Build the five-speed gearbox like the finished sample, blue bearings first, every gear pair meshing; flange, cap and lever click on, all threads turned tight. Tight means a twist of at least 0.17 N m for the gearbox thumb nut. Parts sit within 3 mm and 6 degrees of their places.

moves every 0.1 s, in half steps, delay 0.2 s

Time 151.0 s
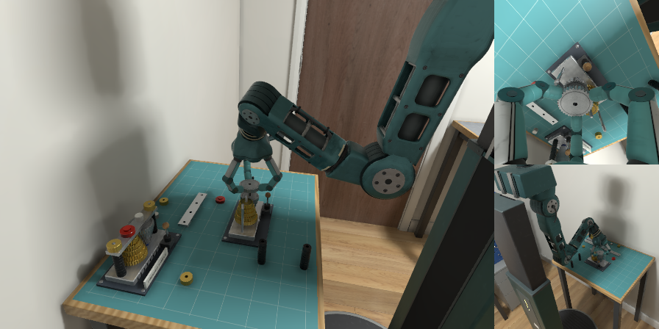C528 R499593393501600500515500401045t500468638i525514636m473516637e561561362

R500522500
R500518500
R500510500
Rt500513493m515490493
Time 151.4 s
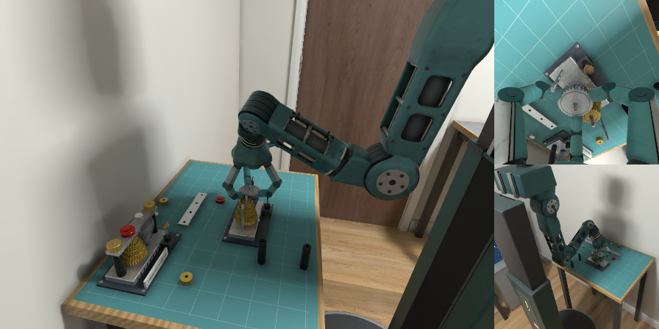C528 R499598393501600500515500401045t500468638i525514636m473516637e562562362

hold
hold
R500496500t500507497i493496497m508495497
R500492500t500500501i499500500m501500500
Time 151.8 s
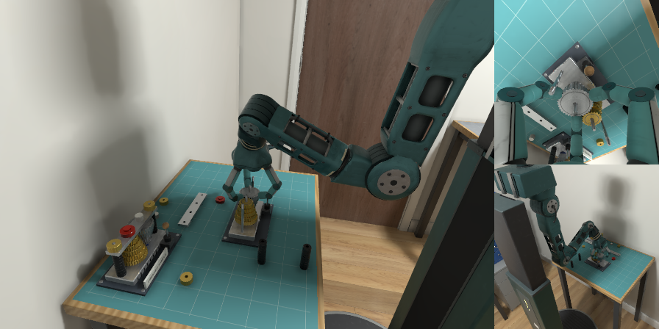C528 R499599393500600500515500401045t500468638i525514636m473516637e563562362

R500490500t500499501i501500500m500500499
R500486500t500499501i501501499m499501499
R500470500t500499503i501501500m499501501
R501450497t500497505i502501501m498501503
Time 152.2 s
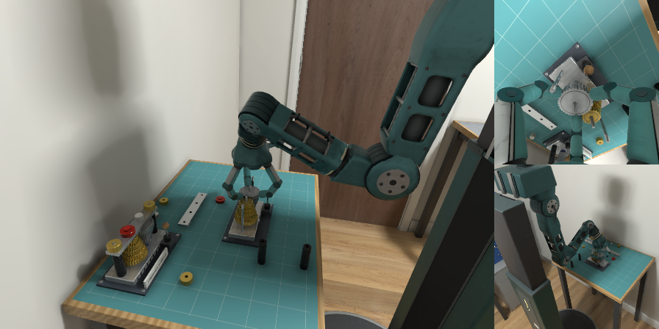C528 R499597393500600500515500401049t500466639i526515637m471517638e563562362

R505428491500496500500t500498502i505503505m497502504
R514420481500490500500m498501503
R533458454500482500500i503502504
R552504427499478498500
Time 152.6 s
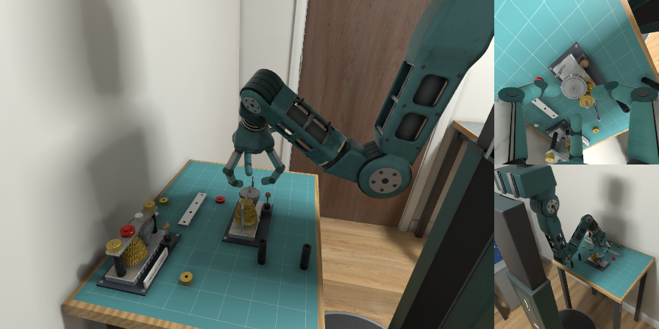C528 R500585391500600500517500401054t500464643i529517639m469518641e559561363

R564528413499474498500
R563532411500474500500
R561534412498474501500
R560534415497472499500
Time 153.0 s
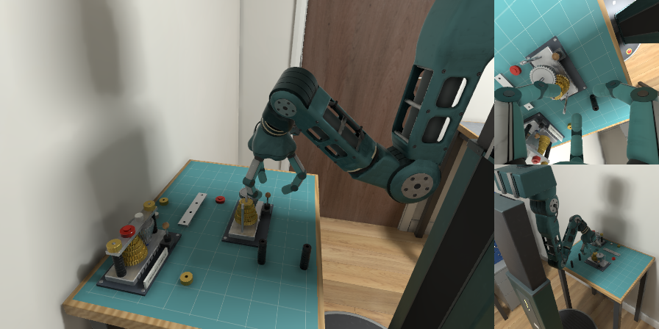C528 R511585376500600501534501406056t500464642i531518642m468518642e570562360

R558534415497470499500
R554532421497468499500
R540536445497474499500
R524540469497482499500
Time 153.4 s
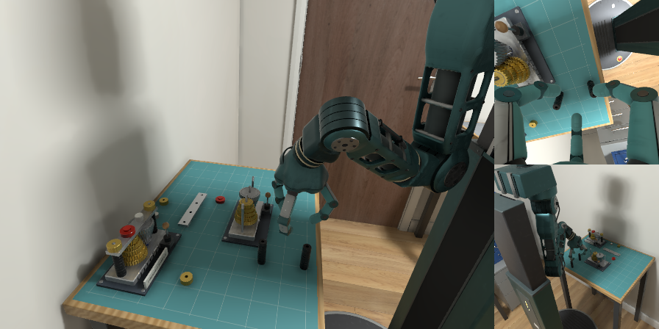C528 R523592358500600501553501415056t500464642i531518642m468518642e587560367

R509528485498490501500
hold
hold
hold
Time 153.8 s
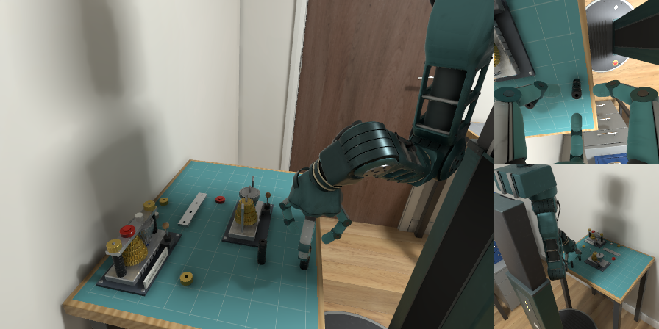C528 R528598352500600500562500422056t500464642i531518642m468518642e591558375

Rt500502497i498499496m503498496
R500502500t500509495i493496495m508496495
Rt500511495i490494495m511494495
R500504500t500505498i493496498m507496498
Rt500494501i501501499m502499499
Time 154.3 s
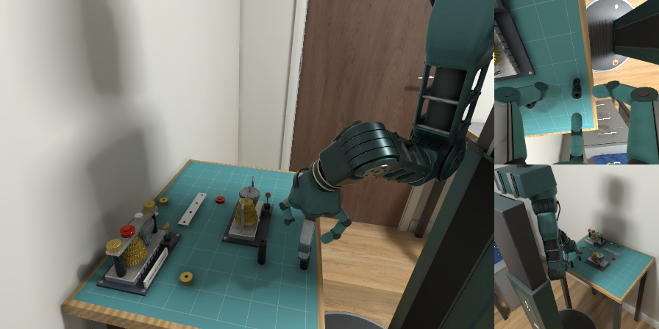C528 R528598352500600500562500422050t500467639i529517639m471517639e591558375

R500502500t500498500i499500500m502499500
R500502500t500503499i498499499m501499499
Rt500508497i485491492m513492492
R500502500t500504499i498499500m501499500
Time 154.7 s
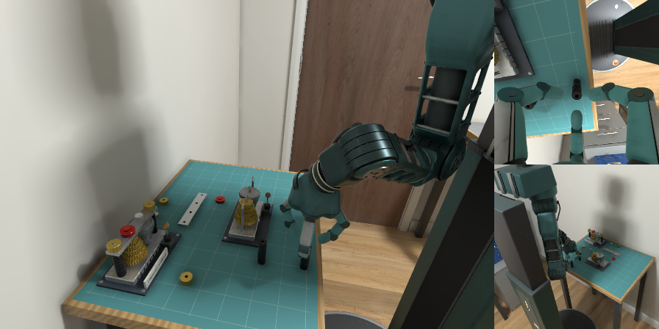C528 R528599352500600500562500422041t500469638i524514637m478513637e591558375

R500502500t500506497i494496497m506496497
Rt500501501i505503504m494503504
R500502500t500500501
R500510500
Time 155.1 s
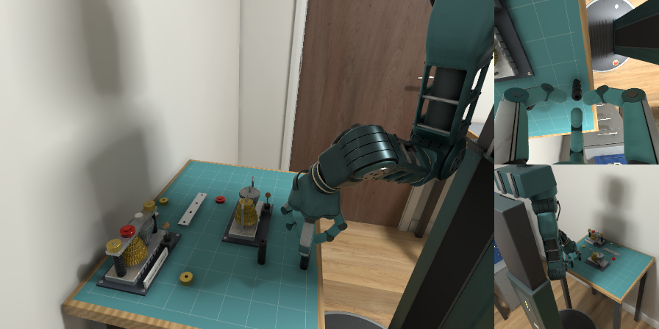C528 R528599352500600500562500422026t500476635i517510634m483510634e591558375

R500522500
R500526500
R500522500
R500514500
